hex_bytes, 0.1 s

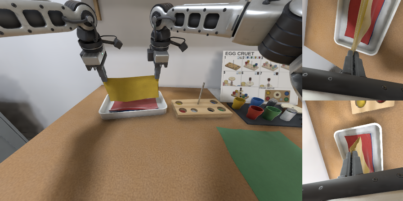R 27 143 452, -4 95 31, 12 31 -94, 2. L -202 145 422, -4 95 31, 12 31 -94, 2. Base. Head -7 31. Camera 325, 0 52 85, 100 0 0

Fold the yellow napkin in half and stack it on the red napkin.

80077A85084F8007FCF5F7FE77885184F800801F5D800800800800800
